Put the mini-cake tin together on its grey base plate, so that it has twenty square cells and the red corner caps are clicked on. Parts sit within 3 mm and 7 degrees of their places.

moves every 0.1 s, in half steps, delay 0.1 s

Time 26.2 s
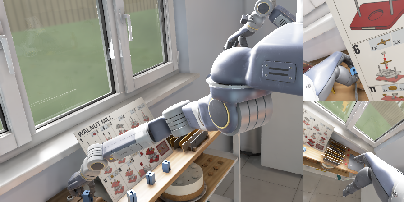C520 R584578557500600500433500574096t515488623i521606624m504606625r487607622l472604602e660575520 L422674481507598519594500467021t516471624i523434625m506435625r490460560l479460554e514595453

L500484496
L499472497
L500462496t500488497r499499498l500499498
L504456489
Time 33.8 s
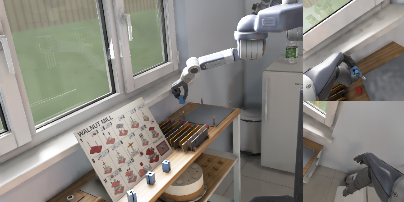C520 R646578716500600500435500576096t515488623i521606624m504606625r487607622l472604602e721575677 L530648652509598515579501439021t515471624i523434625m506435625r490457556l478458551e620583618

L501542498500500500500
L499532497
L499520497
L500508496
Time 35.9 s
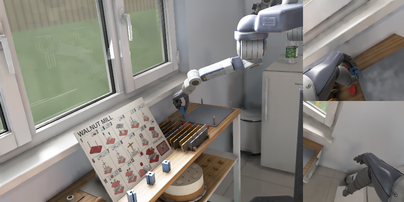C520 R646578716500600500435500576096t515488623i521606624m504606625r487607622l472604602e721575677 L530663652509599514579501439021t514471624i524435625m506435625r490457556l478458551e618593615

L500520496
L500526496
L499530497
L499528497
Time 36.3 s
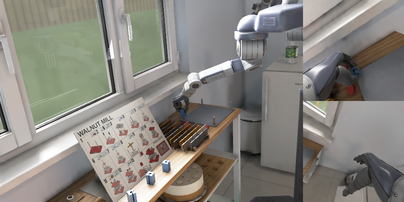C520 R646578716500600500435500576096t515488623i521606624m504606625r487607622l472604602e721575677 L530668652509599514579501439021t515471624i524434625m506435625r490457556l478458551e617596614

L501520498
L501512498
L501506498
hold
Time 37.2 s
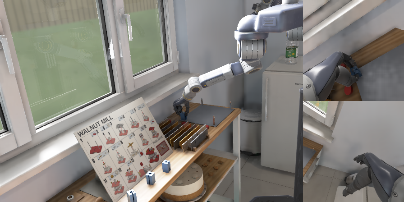C520 R646578716500600500435500576096t515488623i521606624m504606625r487607622l472604602e721575677 L530673652509599514579501439023t515472624i524434625m506435625r490457556l478458551e616599613

Lt500503500i500496500m500497500
Lt500504500i500495500m500496500
Lt500505500m500495500r500500503l500502503
Lr500501504
Lr500502507l501502506
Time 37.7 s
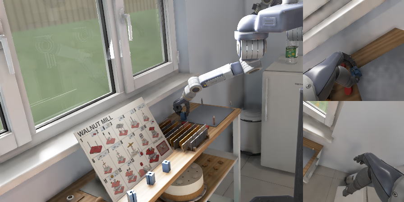C520 R646578716500600500435500576096t515488623i521606624m504606625r487607622l472604602e721575677 L530673652509599514579501439032t515476624i524429625m506430625r490457556l478458551e616599613

Lr500501504l501501503
Lr500500504
Lr500500502l500500502
Lr500500502
Lr500500502
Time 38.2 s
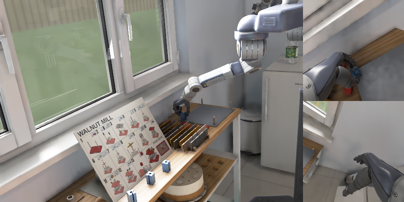C520 R646578716500600500435500576096t515488623i521606624m504606625r487607622l472604602e721575677 L530673652509599514579501439035t515478624i524428625m506428625r490459564l478461557e616599613

Lr500500502l500500502
hold
L499490497r500501501
L500478496e501484509
L501462498e504474512
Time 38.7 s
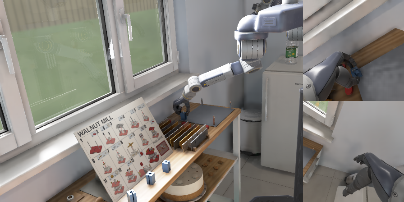C520 R646578716500600500435500576096t515488623i521606624m504606625r487607622l472604602e721575677 L530671652509599514579501439035t515478624i524428625m506428625r490459566l478461559e617598613

L501450496t500501500i500499500m501499500e506470511
L500454489e505476509
L494466476
L491480451499498502500
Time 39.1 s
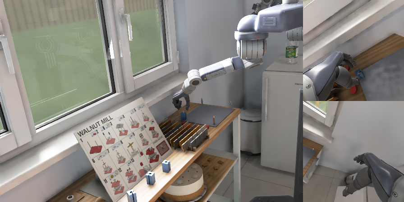C520 R646578716500600500435500576096t515488623i521606624m504606625r487607622l472604602e721575677 L530662650509599514579502439037t515479624i524428625m507427626r490460566l478461559e618593615

L489492425497498501500
L487500407498498499500e492522493
L485502402498496499500e486524492
L486500400497496501500e482528491
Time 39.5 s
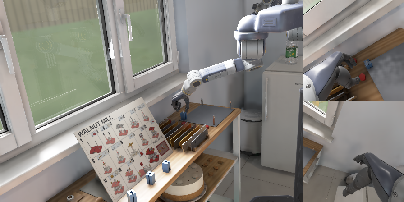C520 R646578716500600500435500576096t515488623i521606624m504606625r487607622l472604602e721575677 L527660633508599513581501441037t515479624i524427625m507427626r490460566l478461559e618596614

L486500398497498501500e478532489
L486500400497498501500e470534488
L484500399497496501500e464534488
L484500399e458536488
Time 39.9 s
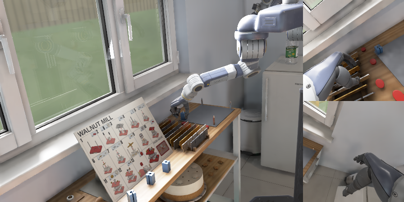C520 R646578716500600500435500576096t515488623i521606624m504606625r487607622l472604602e721575677 L524660611506599511582501443037t515479624i524427625m507427626r490460566l478461559e614603612

L486502400498498499500e452536485
L486502400497496501500
L484500399497496501500
L486500400497498501500
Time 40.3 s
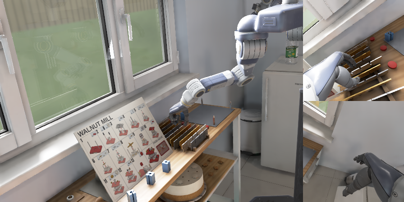C520 R646578716500600500435500576096t515488623i521606624m504606625r487607622l472604602e721575677 L521661589505599510583501445037t515479624i524427625m507427626r490460566l478461559e604611608

L484500399497496501500
L481500400e434536461
L477500401497496501500e430532455
L466500405497496501500e431530447
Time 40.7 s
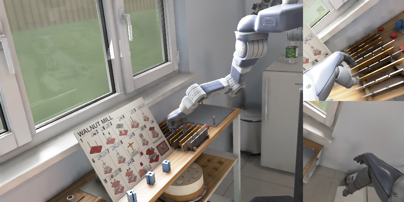C520 R646578716500600500435500576096t515488623i521606624m504606625r487607622l472604602e721575677 L517660567504600508585501447037t515479624i524427625m507427626r490460566l478461559e590620600

L460502409497496501500e430524443
L455502412497496501500e428516444
L451500412497496503500e424506447
L449500411497496503500e422496448
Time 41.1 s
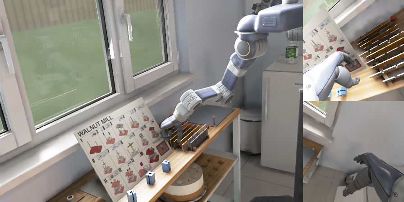C520 R646578716500600500435500576096t515488623i521606624m504606625r487607622l472604602e721575677 L508661548504600506586500449037t515479624i524427625m507427626r490460566l478461559e574626587

L449500411497494503500e424488449
L450500409497494503500e429482446
L451498412497496503500e432478443
L451498412495496502500e437474441
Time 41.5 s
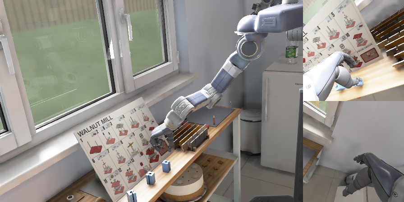C520 R646578716500600500435500576096t515488623i521606624m504606625r487607622l472604602e721575677 L496661528502600504588500452037t515479624i524427625m507427626r490460566l478461559e557623575

L451498412495494502500e442472439
L451498416497494503500e449472437
L455500422497496503500e459472439
L467510442497498503500
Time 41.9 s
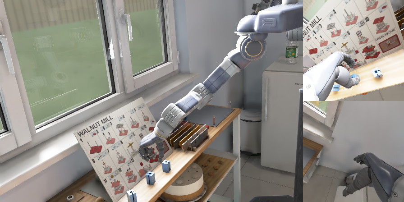C520 R646578716500600500435500576096t515488623i521606624m504606625r487607622l472604602e721575677 L485661509501600502589500455037t515479624i524427625m507427626r490460566l478461559e543617561

L480520462497498503500
L491524484
L499522497
L502514501
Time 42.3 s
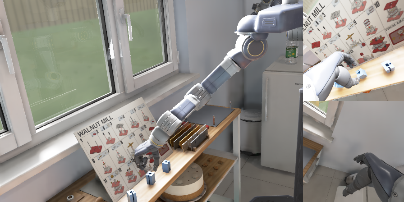C520 R646578716500600500435500576096t515488623i521606624m504606625r487607622l472604602e721575677 L481665502500600500590500455037t515479624i524427625m507427626r490460566l478461559e540614552

hold
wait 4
L502500501
hold
L502498501
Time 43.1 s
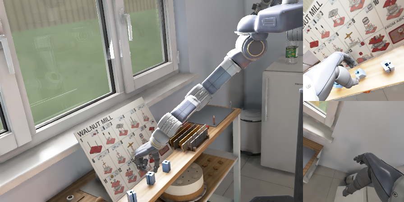C520 R646578716500600500435500576096t515488623i521606624m504606625r487607622l472604602e721575677 L481667503500600500590500456037t515479624i524427625m507427626r490460566l478461559e541615553

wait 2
L503502499
L503508499
L503514497
L503518497500498500500
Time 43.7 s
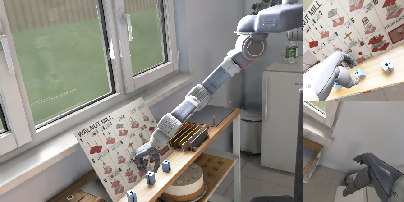C520 R646578716500600500435500576096t515488623i521606624m504606625r487607622l472604602e721575677 L481667503500600500590500456037t515479624i524427625m507427626r490460566l478461559e541616553

L503522499
L502522501
L501516498
L501512498
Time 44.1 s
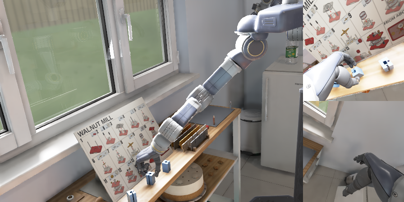C520 R646578716500600500435500576096t515488623i521606624m504606625r487607622l472604602e721575677 L482672503500600500590500456037t515479624i524427625m507427626r490460566l478461559e542617552

hold
hold
Lt500496500i500503500m500505499
Lt500495500i500504500m500506500
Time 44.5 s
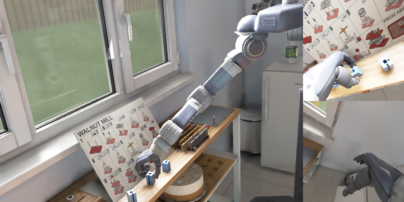C520 R646578716500600500435500576096t515488623i521606624m504606625r487607622l472604602e721575677 L482674503500600500590500456037t515479624i524427625m507427626r490460566l478461559e543617552

hold
Lt500496500i500504500m500505500
Lt500496500i500504500m500505500
Lm500505500
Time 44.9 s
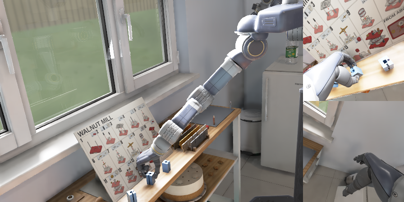C520 R646578716500600500435500576096t515488623i521606624m504606625r487607622l472604602e721575677 L482674503500600500590500456027t515474624i524432625m507433625r490460566l478461559e543617552

Lt500501500i500504500m499500500
Li500504500
Lt500497499i499500500m500503499
Lt501490498i499500499m500506498r500500499l501500499
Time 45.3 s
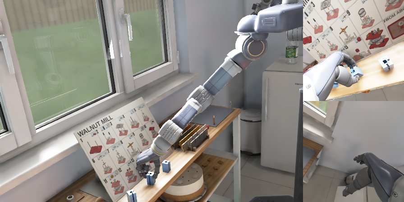C520 R646578716500600500435500576096t515488623i521606624m504606625r487607622l472604602e721575677 L482674503500600500590500456025t515475625i524435625m506435626r490460566l478461559e543617552

Lt502486497i499502499m500507498r500500497l501500497
Lt501485497i499505499m500507498
Lt501487497r500500497
Lt500488497m500508497r500500497l501500498
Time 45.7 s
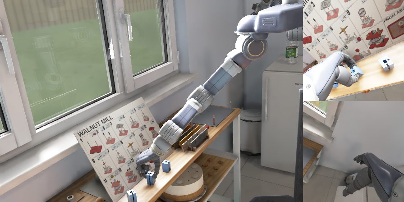C520 R646578716500600500435500576096t515488623i521606624m504606625r487607622l472604602e721575677 L482674503500600500590500456022t516472624i523434625m506436626r490460564l479460557e543617552

Lm499508497l501499498
Lr500500497l500499498
Lr500500497l500500498
hold
Lr500499497l500500498e506508496
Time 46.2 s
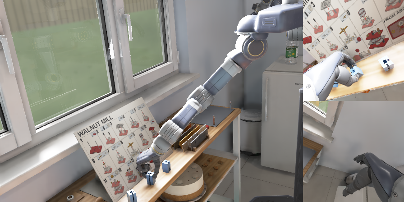C520 R646578716500600500435500576096t515488623i521606624m504606625r487607622l472604602e721575677 L482674503500600500590500456022t515472624i523435625m506436626r490460559l479460554e543617552

Le516518491
Le522522487
Lt499488497r499499499l500499499e525522486
Le523518485
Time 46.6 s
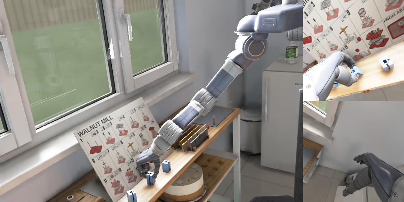C520 R646578716500600500435500576096t515488623i521606624m504606625r487607622l472604602e721575677 L482674503500600500590500456022t515472624i523435625m506436626r490459557l479460552e546620550

L503492499
L504482501r500498499l500499499e510508497
L511468515
L523454528
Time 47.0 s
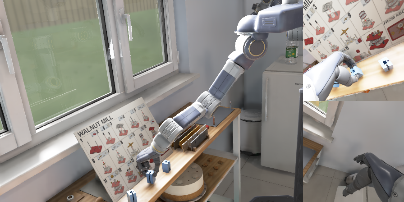C520 R646578716500600500435500576096t515488623i521606624m504606625r487607622l472604602e721575677 L482671503500600500590500456022t515472624i523435625m506436626r490458556l478458551e549623548

L537444549500502500500
L549444567
L557452574502502501500
L558462576503504499500
